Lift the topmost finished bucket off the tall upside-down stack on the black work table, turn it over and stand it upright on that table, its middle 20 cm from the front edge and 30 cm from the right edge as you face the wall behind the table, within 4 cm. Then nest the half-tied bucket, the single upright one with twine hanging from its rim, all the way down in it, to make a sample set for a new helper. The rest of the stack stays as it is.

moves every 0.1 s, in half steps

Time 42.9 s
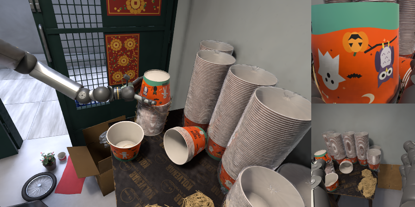C536 R426516255589507545545500411126t500425645i523574647m500574647r477574647e355575192 L503613431597496522523510403126t500590636i523413639m500412638r477412638e364585424

L501480503485502486500
L500480504486502489500t500497502i500502501m500504502r500501501e502504497
L500486504491500495500t500493504i500506504m500508505r500499500e504498500
L500492504t500490506i500510506m500511506r500499500e504500500
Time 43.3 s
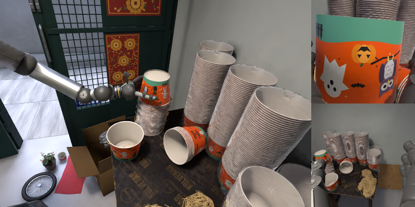C536 R426516255589508545545500411126t500425645i523574647m500574647r477574647e355575192 L504610432597492522522500403126t500586638i523415640m500416641r477411637e364586423

L500498504t500488507i500511507m500512507r500500499e504500500
L500498507t500490506i500512505m500500499r500501500
L501498505t500491504i500512503m500498499
L501498505t500491502i500512501m500497498r500499500
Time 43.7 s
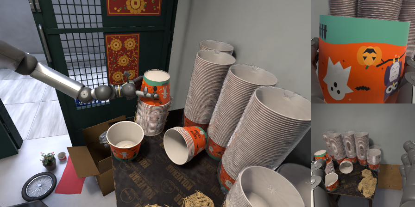C536 R426516255589507545545500411126t500425645i523574647m500574647r477574647e355575192 L505610433597492522522500403126t500577644i523426645m500419642r477412637e365586424

Lt500501499i500503502m500501501
Lt500500501i500504503m500504502r500502501
Lt500496502i500506504m500506503r500504502
Lt500494503
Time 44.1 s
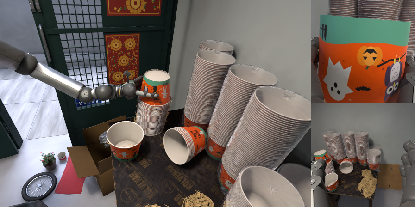C536 R426516255589507545545500411126t500425645i523574647m500574647r477574647e355575192 L505610434597492522522500403126t500577644i523426646m500421644r477414639e365586424

Lt500493503i500507502m500504502r500504502
hold
L498496499
L498486499
L498474499t500493503m500504502
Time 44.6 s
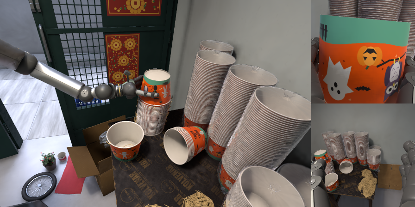C536 R426516255589508545545500411126t500425645i523574647m500574647r477574647e355575192 L505608434597492522522500403126t500577644i523427646m500422644r477416640e365586424

L498468499
L497466501499500497500
L497466501i500507502m500504502r500501501
L498468499t500495502m500504502e499484513
